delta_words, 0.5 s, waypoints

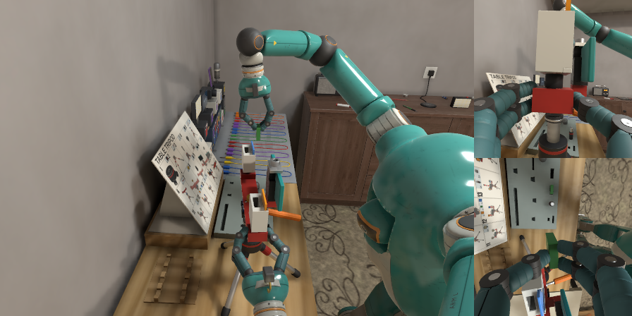R 67 354 874, 14 99 0, 99 -14 2, 4, tips 0 -11 145, 12 11 146, -12 10 146. L 50 471 530, -11 -34 94, 99 0 11, 35, tips 0 27 145, 12 -26 146, -12 -25 146. Base. Camera 747, 1 47 88, 100 -1 0

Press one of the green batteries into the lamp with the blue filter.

R left 30 up 52 near 90 tipaway 0 close 4t500532479i500475486m500472485 L left 1 down 1 away 1 tipaway 0 close 15t500465484i500527490m500529487 B500500500
